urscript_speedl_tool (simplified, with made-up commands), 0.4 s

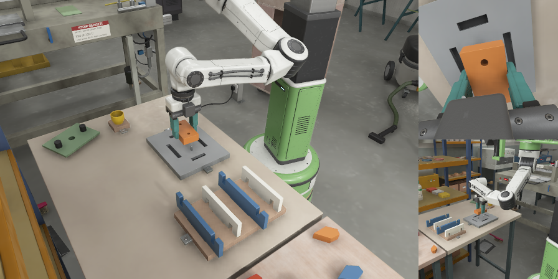R -71 600 828, 0 100 0, -87 0 -50, 52. Base. Camera 681, 1 61 79, 100 -1 0

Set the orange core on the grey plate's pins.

speedl(in_tool([-0.001, -0.009, 0.038, -0.01, -0.01, -0.17]), a=5)
rq_move(141)
set_base([0.000, 0.000, 0.000])
